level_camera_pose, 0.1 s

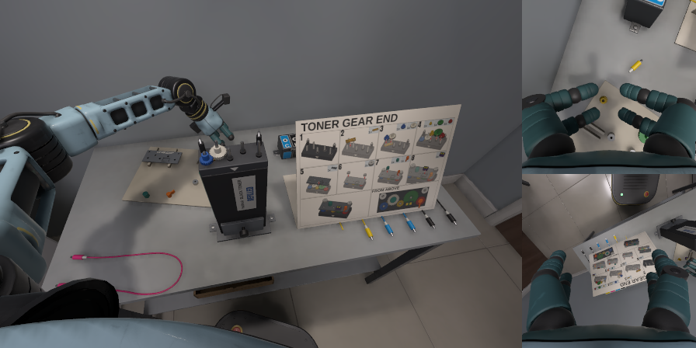R 319 103 162, 0 100 0, -97 0 25, 112, tips 19 -66 131, 19 66 131, -19 66 131, -19 -66 131. L -111 503 533, 42 88 22, 48 -1 -88, 23, tips 19 20 109, 19 -20 109, -19 -19 109, -19 20 109. Base. Camera 599, 0 79 61, 100 0 0
R580526290500600500403500525112t500500500i500500500m500500500r500500500 L472626383542588522548499412023t500500500i500500500m500500500r500500500 B500500500

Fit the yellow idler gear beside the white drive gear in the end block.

L471635386540588524549501413023t500499500
